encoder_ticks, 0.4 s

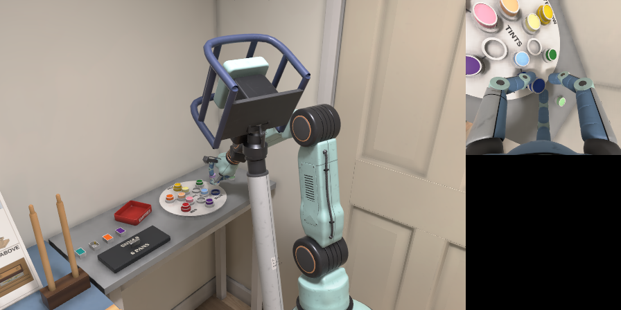R joints -3 -9 119 25 17 26, 523 59 74, 63 17 -76, 59 -74 33, 27, tips 0 -23 147, 16 9 145, -20 12 146. Torso joints 16. Base. Camera -656 670 787, 78 -46 -42, -51 -86 0
2014,1947,3403,2329,2246,2348,27,0,-23,147,16,9,145,-20,12,146,16,0,0,2048

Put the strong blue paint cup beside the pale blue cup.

2009,1948,3425,2385,2230,2281,12,0,-20,146,16,9,145,-18,9,145,16,0,0,2048
